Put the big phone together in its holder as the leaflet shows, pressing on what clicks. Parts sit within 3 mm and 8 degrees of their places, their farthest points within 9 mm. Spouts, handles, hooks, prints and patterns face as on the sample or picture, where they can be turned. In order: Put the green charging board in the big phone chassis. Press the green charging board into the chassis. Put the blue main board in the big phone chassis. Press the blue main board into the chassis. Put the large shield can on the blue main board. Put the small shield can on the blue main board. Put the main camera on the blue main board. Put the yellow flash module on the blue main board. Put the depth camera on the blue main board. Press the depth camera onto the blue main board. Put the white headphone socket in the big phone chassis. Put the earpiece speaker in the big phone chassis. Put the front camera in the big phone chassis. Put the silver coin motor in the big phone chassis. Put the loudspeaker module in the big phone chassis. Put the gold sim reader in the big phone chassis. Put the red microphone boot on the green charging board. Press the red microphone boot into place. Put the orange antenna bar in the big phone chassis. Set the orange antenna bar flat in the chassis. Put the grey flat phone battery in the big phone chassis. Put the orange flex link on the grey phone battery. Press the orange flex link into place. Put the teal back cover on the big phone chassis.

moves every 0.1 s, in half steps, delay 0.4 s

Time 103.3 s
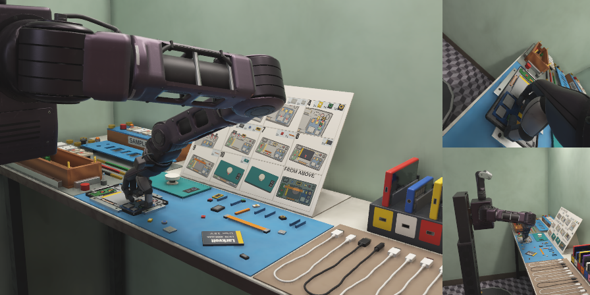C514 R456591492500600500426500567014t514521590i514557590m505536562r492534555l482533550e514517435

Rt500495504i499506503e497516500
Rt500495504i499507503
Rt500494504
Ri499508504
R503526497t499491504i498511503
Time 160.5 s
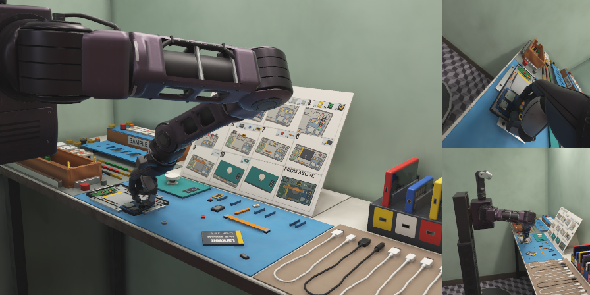C514 R459590490500600500430500572004t515528590i515552591m505537558r492535551l482533547e516513432

Rm500500501
hold
R495498503r500499501
R491498508
R487500510
R487502510
R491502508
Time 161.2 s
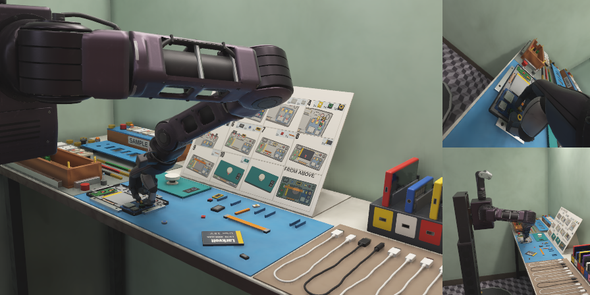C514 R459589490500600500430500572005t515526591i515552591m505537562r492535555l482533550e516513432

R495504503
R497506500
R497510500
R497514500
R497518500
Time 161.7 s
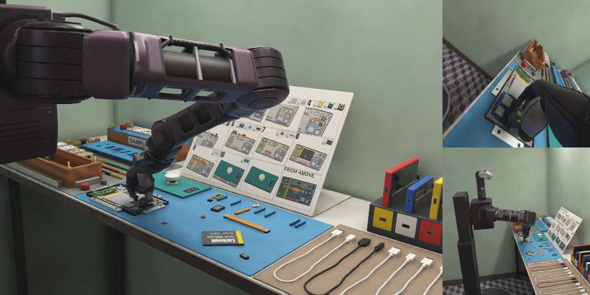C514 R457589492500600500430500572005t515526591i515552591m505537562r492534555l482533550e515513435

R497524500t500500501
R497528500
R497530500
R497530503t501500504
R496522505t501499506
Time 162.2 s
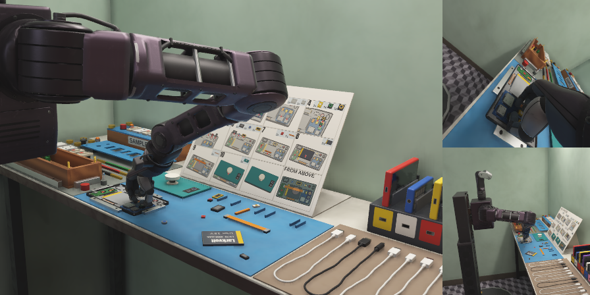C514 R457591492500600501430500572005t514527589i515552591m505537562r492534555l482533550e515515435

R496506505t501499507
R496494505t501498507
R497486503t502499506
R498482499t501499505
R498484499t500500502
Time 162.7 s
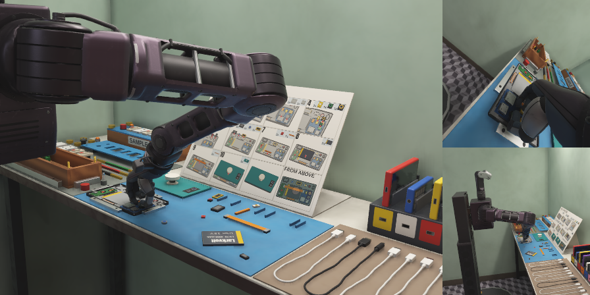C514 R457592491501600501430500572004t514528586i515552591m505537562r492534555l482533550e514516435

R498490499t499501498
R498494499
Rt500501497
hold
Rt500500499
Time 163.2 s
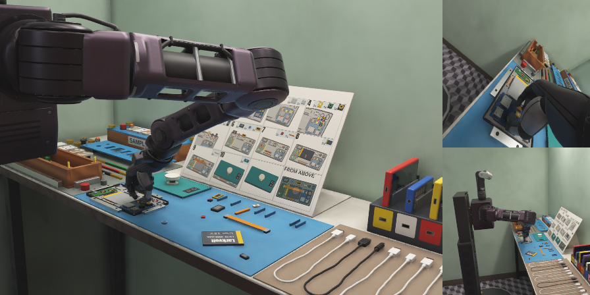C514 R457588492500600500430500572006t515526594i515552591m505537562r492534555l482533550e515513435

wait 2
R502498501498504499500t500496500i500504500
R509496502497510497500
R522496502497520497500
R532496503495528496500
R539498503494534495500
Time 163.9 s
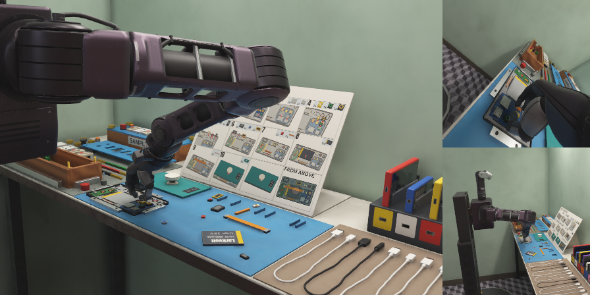C514 R457588492500600500430500572005t515527590i515552591m505537562r492534555l482533550e515513434

R543498504494536495500
R543498504494538495500e509504479
R543498504494538498500e506498487
R543500504494538498500e506500487
R544500503494536498500e507506482
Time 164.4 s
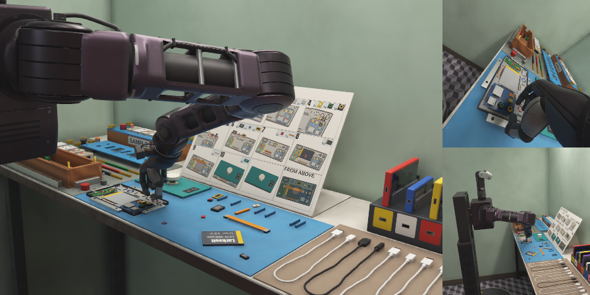C514 R465587492503600495448505585010t515524590i515556591m505537562r492534555l482533550e517514430

R544498503494536498500e506508484
R541498503496538499500e503504490
R543498504496538499500
R543498504497538497500
R544500503498538499500
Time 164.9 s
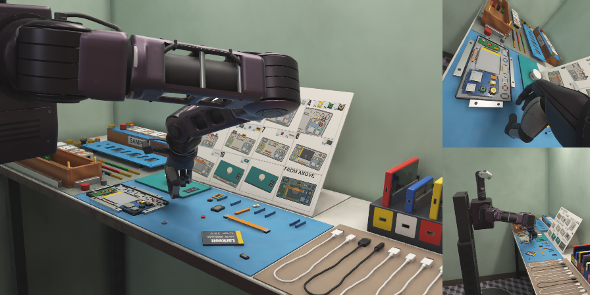C514 R477587493502599489480511597010t515524590i515556591m505537562r492534555l482533550e519515426

R546500501500538500500
R544500503500536500500
R543500502501538498500
R544500503501538498500
R544498503503538497500
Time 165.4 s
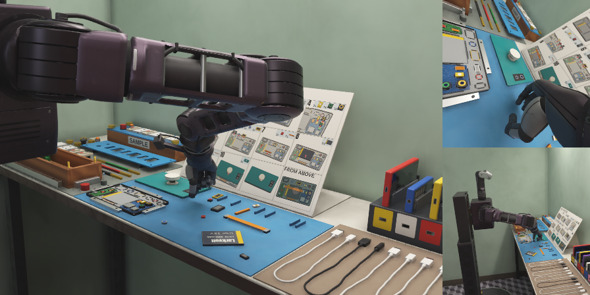C514 R489586494498599486515514598010t515524590i515556591m505537562r492534555l482533550e520516423

R543500502503538497500
R541500503504538495500e500500500
R541500503505536497500
R541498503505536497500
R543500502504538495500
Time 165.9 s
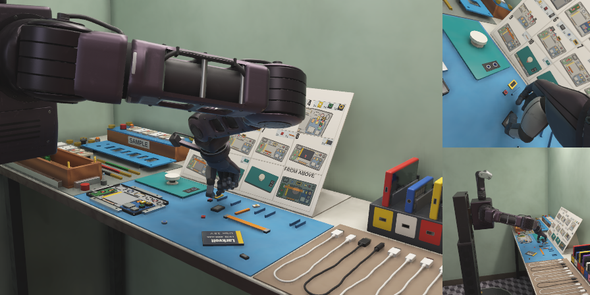C514 R501586494494599489547513587010t515524590i515556591m505537562r492534555l482533550e520518420

R541500503504538493500
R541500503505536491500
R540500502505534494500
R534502502505530494500
R526502503502526494500e496494515
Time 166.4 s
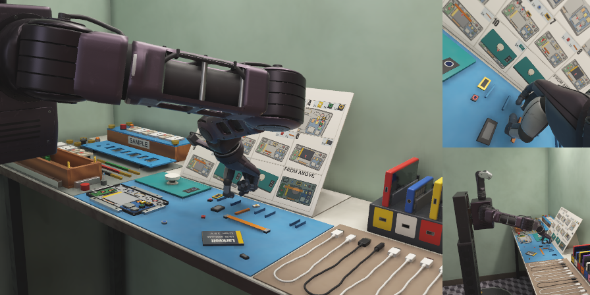C514 R513587495494600495574508567010t515524590i515556591m505537562r492534555l482533550e520519420

R517504501501518496500e497484516
R512506502501512496500e497488513
R503508500
hold
R498502499500500500500
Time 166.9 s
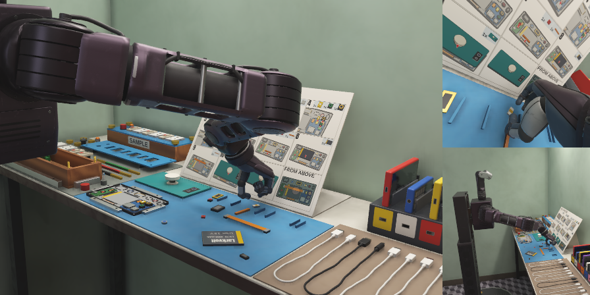C514 R522587496499600499590501544010t515524590i515556591m505537562r492534555l482533550e519521423

hold
R497500500
hold
hold
hold
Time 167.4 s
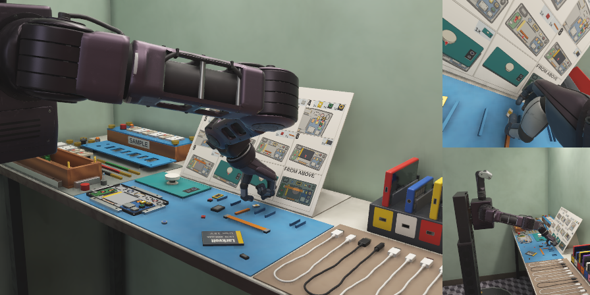C514 R524589496500600500591500540010t515524590i515556591m505537562r492534555l482533550e518520425

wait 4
R498502499
R500506497500502500500
R500510497
R498512499
R497510500
R497508500
hold
R498502499
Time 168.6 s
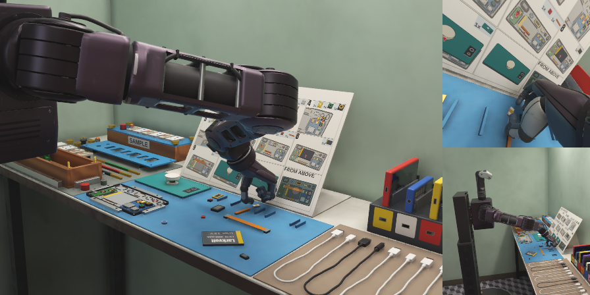C514 R524591496499600500592501540010t515524590i515556591m505537562r492534555l482533550e518521425

hold
hold
hold
Rt500505500i500495500
hold
Ri500495500
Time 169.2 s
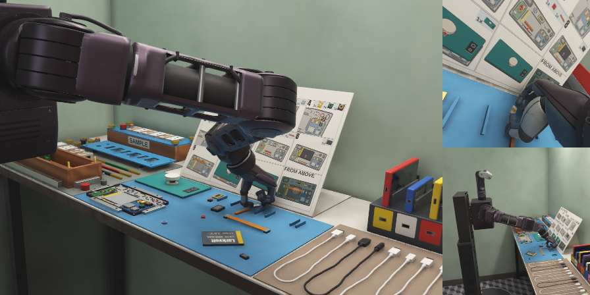C514 R524593496500600500592500540010t515524590i515556591m505537562r492534555l482533550e518522425

Rt499500500i501495500
Rt500499499i501498499
Rt501502498i501496498m500500497r500500498l501500498
Rt501503498i500498498
Rt501505499i500497499r500500497
Rm500500497l501500498
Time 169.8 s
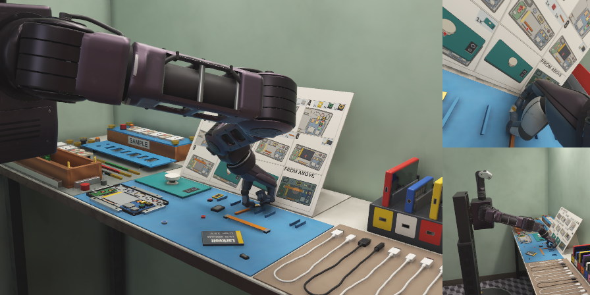C514 R524592496500600500592500540005t514526591i515551592m505537562r492534555l482533550e518522425

Rr500500498
Ri501496498m500500497r500500498l500500498
R497492500
R497478500t500504498m500500498r500500498l500500498
R492470501500490500500
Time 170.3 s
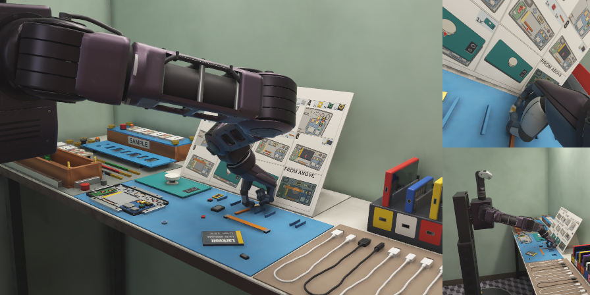C514 R524592495500600500592500540005t515527590i515551592m505537558r492534552l483533547e518522425

R479472503497478503500
R466480506496468507500
R461486507496464507500t501504498m500501499r499501499l500501499e506480492
R458490507495462506500
R454494506495462506500
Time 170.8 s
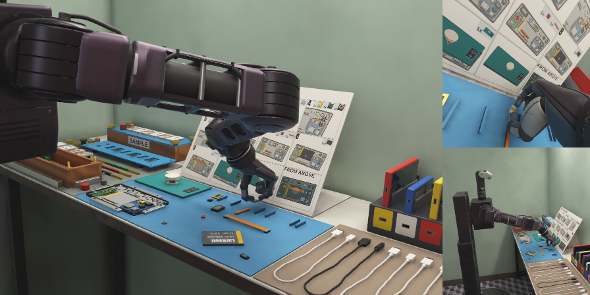C514 R523588496499600500590501544005t515527590i516551591m505537555r492533550l482533545e519520424

R452496507495460506500
R455498507496462505500
R455500507495462503500r500501499l500501500
R454500506496462502500
R452498507496462502500e497486513
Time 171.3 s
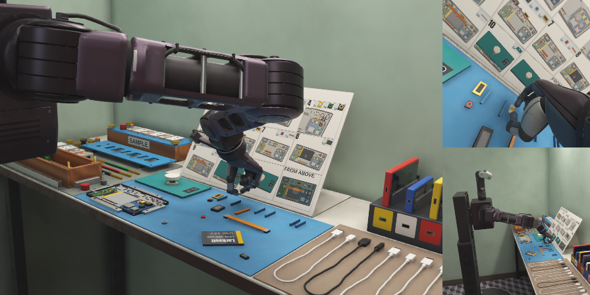C514 R512586497494600494570508571005t515527590i516551591m505538554r491534549l482534544e520516423

R452498507497460503500
R452498507497460503500
R452498505499462502500
R454498506500462500500
R452498507500460500500
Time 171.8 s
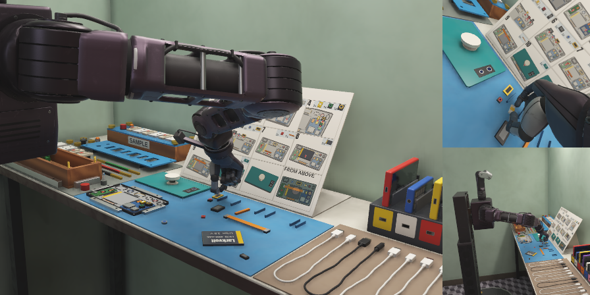C514 R501585499495599488541513590005t515527590i516551591m505538554r491535548l482535544e519515425

R452500507501460498500
R454500506503462500500
R452500505503462500500
R451500506504462501500e491490521
R452500507504462501500
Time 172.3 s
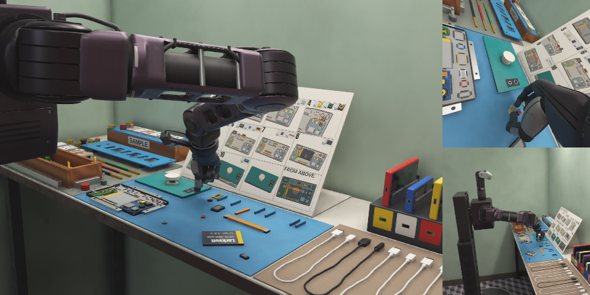C514 R489585501499599486506514599005t515527590i516551591m505538554r491535548l482535544e518513428

R454498506506462502500
R455500504506462502500
R454500506506462502500
R454502506506462505500
R454504506506462505500
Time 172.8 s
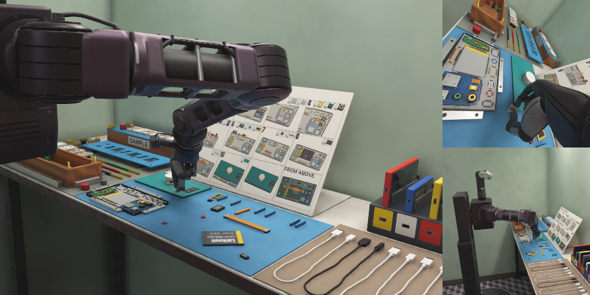C514 R477586503503599490472510595005t515527590i516551591m505538554r491535548l482535544e516512433

R458508504506464505500
R465510505505470504500
R475512502505476504500
R484514500503484503500
R493512499502492501500
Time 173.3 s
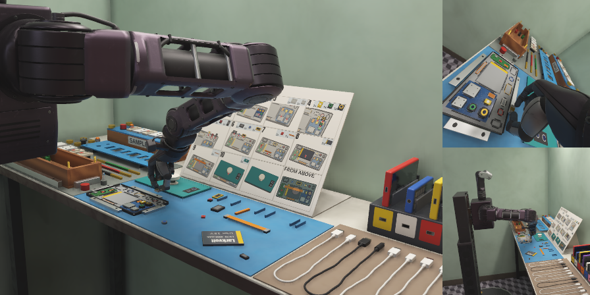C514 R466586504502600497441504581005t515527590i516551591m505538554r491535548l482535544e513512438

R497508500
R497504500
hold
R497500500
hold
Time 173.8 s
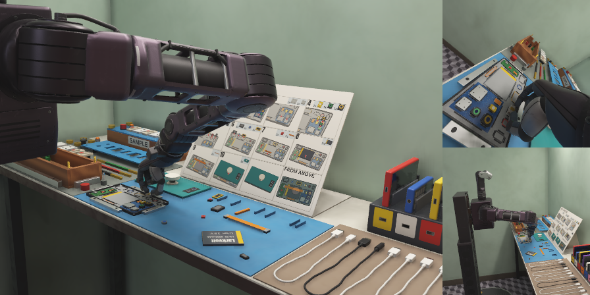C514 R461590505500600500429500570005t515527590i516551591m505538554r491535548l482535544e511516440

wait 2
R499502502
R500504503500502500500
R499504502e496492507
R499506502501502498500e496492507
Re499500502
R497504500
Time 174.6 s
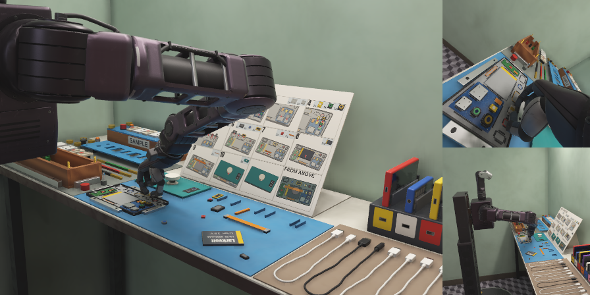C514 R461590505500600500429500570005t515527590i516551591m505538554r491535548l482535544e511517440

hold
Rt502505498i500496499
hold
hold
Rt500502499i500498499
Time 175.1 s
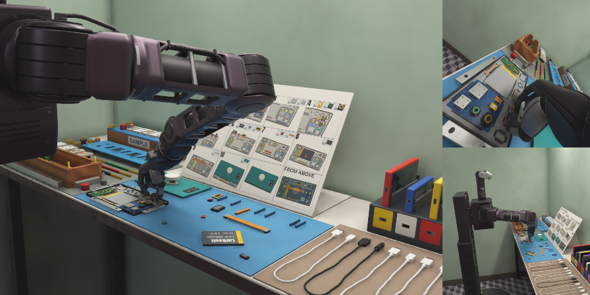C514 R461591505500600500430500571005t515527590i516550591m505538554r491535548l482535544e510516441

Rt499500500i501500500
Rt500498500i500502500
R498500499t500498500i500503500
Rt500498500
Ri500502500m500499502r500500502l500500501
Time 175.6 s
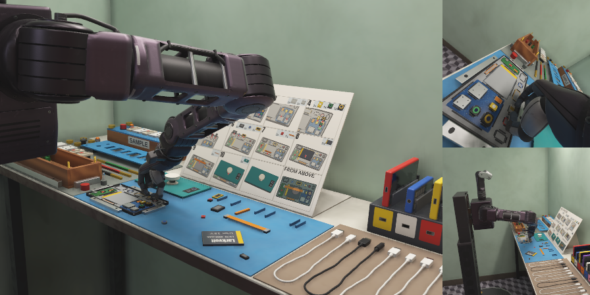C514 R461591506500600500430500571005t515526590i515550591m505538554r491535548l482535544e510516441

R497498500m500499504l500499503
R497494500m500499506r500499505
R497492500i499501500m500500505l501498504
R497492500m500500504r500499504
R498494499r500500502
R498496499r500500502l500500501
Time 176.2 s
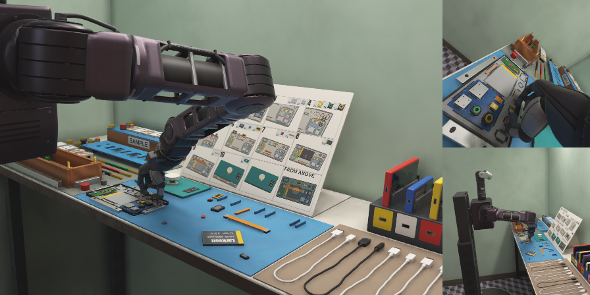C514 R461592505500600500430500571008t515524590i515554591m505537556r491535550l482534545e511516441

Rl500500501
hold
hold
R501492496498504499500t499501500i500499500
R506486489497510497500t500504499i501496499m500500498r500500498l500501499
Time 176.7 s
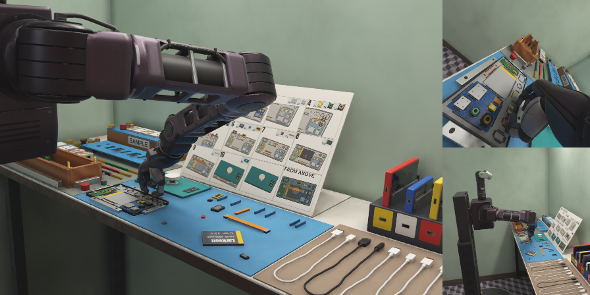C514 R461590505500600500430500571009t515524590i515555591m505536562r492534555l482533549e511515441

R515484476495520496500t500501500i500499500m500500501r500499500l501500500
R525486461494528495500t500503499i500497499m500500499r500500499l500500499
R535488451494532495500t500499500i500499500m500500501r500500501l500500501
R539494447493536496500t500502499i500497499m500500499r500501499l500500499
R539498444493538496500t500498501i500501501m500500501r500500501l500500501
R539500444493538496500t500501500i500498500r500501500l501500500
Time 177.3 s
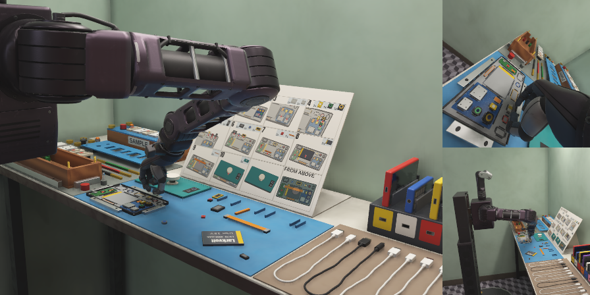C514 R463588503501600498436502576005t515527590i515552591m505536561r492534554l482533549e512512439

R539498444493538496500t500499501i500501501r500500501
R540498442493538496500
R540498442494538498500
R540500445496536499500e514502436
R541500443497536500500e509500435
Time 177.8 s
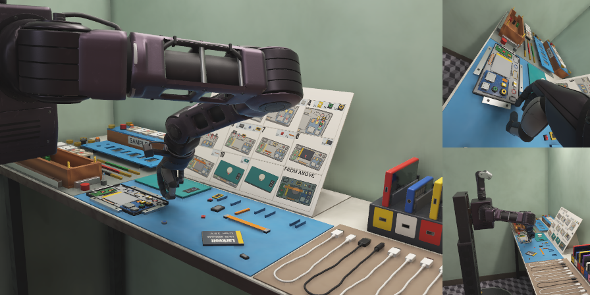C514 R474586489503600492463509592005t515527590i515551591m505536562r492534555l482533550e520513424

R540500442497538500500
R540500442500538500500
R540500442500538500500
R540500442501538498500
R540500442504536498500
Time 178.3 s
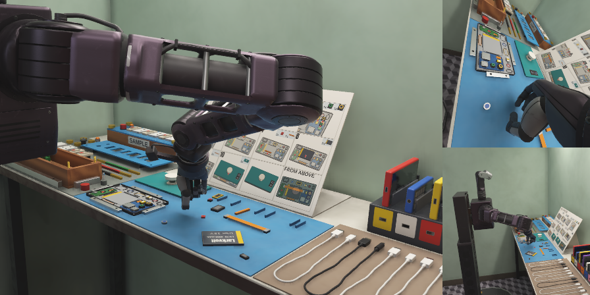C514 R485586473501599487496513599005t515526590i515552592m505536562r492534555l483533550e524515406

R540500442504536498500
R540500442504538498500
R539500444505538497500
R539502444507536495500
R539502444505536494500
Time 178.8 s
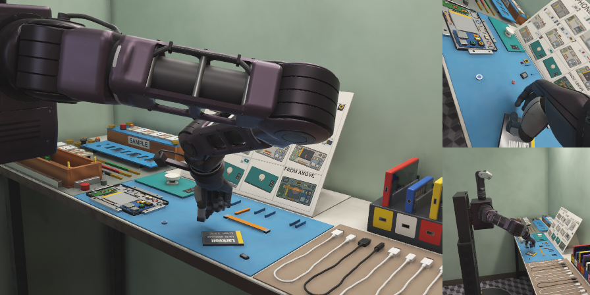C514 R496586458496599489530512595005t515526590i515552592m505536562r492534555l483533550e523516386

R536502447505536494500
R533502454505532494500
R526502462505526494500
R519506474504518495500
R510510485501510498500
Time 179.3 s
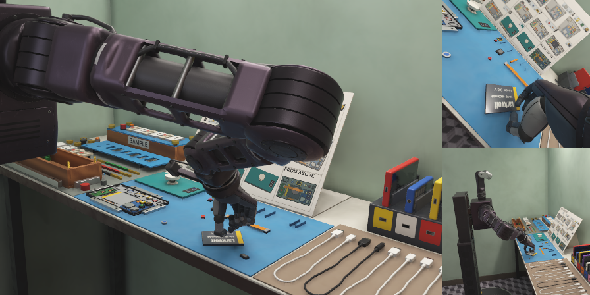C514 R506587443496600495560506580005t515526590i515552592m505536562r492534555l483533550e519516368

R504508495500506500500
R500506500
hold
hold
hold
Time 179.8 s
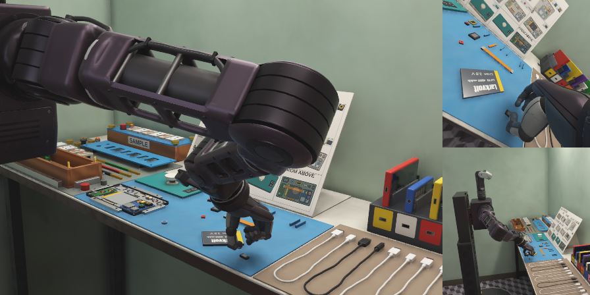C514 R513588434500600500576500565005t515526590i515552592m505536562r492534555l483533550e515515360

hold
R499500502
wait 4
R499500502
hold
hold
R500504500500498500500
R502510501
R502512501
R499512502
R499510502
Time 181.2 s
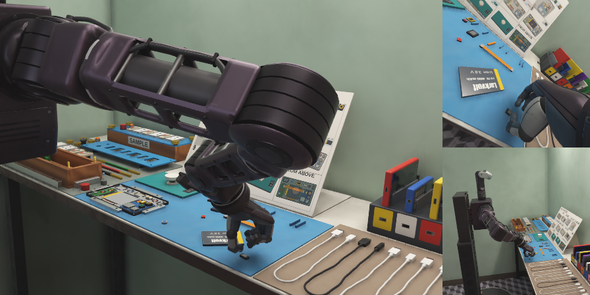C514 R513589434500600500577500564005t515526590i515552592m505536562r492534555l483533550e515515361

R499510502
hold
R497504500
hold
hold
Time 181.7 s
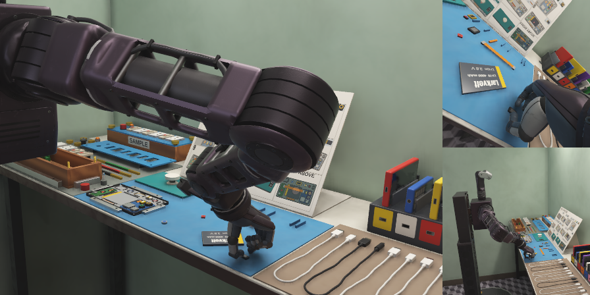C514 R514592434500600500576500565005t515526590i515552592m505536562r492534555l483533550e515516361

hold
Rt500505500i500495500
hold
Ri501495500
Rt500501500
Rt500500499i500498499
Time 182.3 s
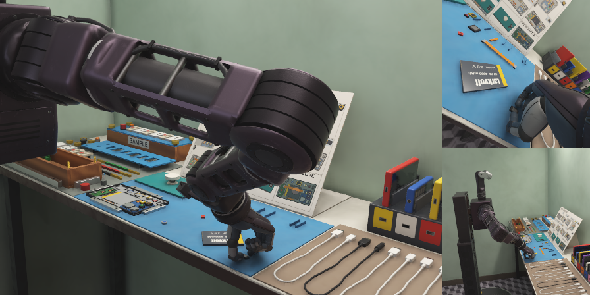C514 R513593434499600500576500565005t515526590i515552592m505536562r492534555l483533550e515517362

R499500502t500502498i500496497m500500497r500500497l500500498
hold
Rt501504498i501496498l500500498
Rm500500497r500500498l500500498
Rr500500498
